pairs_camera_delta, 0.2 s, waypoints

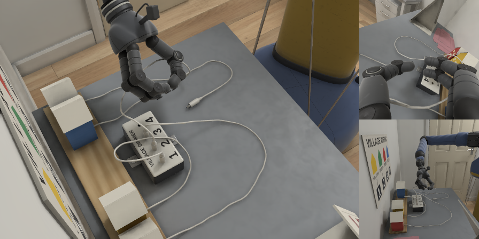R -21 -58 870, 54 84 5, -59 42 -69, 19, tips 0 -22 159, 15 20 160, -15 20 160. Camera 813, -1 -51 -86

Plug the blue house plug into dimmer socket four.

position x=+10 y=-5 z=+5 rotation rx=+2.7 ry=-9.5 rz=-3.1 thumb thumb_x=+0 thumb_y=-1 thumb_z=+0 index index_x=+0 index_y=+0 index_z=+0 middle middle_x=+0 middle_y=+0 middle_z=-1
